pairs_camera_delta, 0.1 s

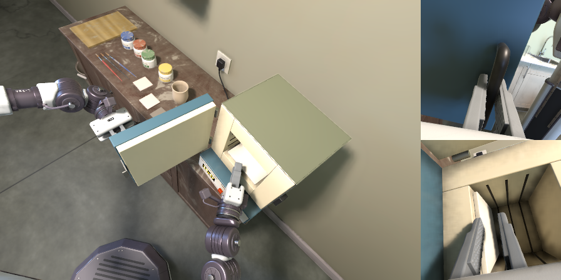R 87 80 681, 24 -79 56, 12 -55 -83, 24. L -226 32 616, 62 71 -34, -78 49 -39, 13. Camera 798, 11 -50 -86

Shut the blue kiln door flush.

R: position x=-24 y=+11 z=-18 rotation rx=-0.1 ry=+0.1 rz=+0.0 | L: position x=-3 y=+0 z=+1 rotation rx=+0.1 ry=-0.6 rz=-0.8 grip=-13
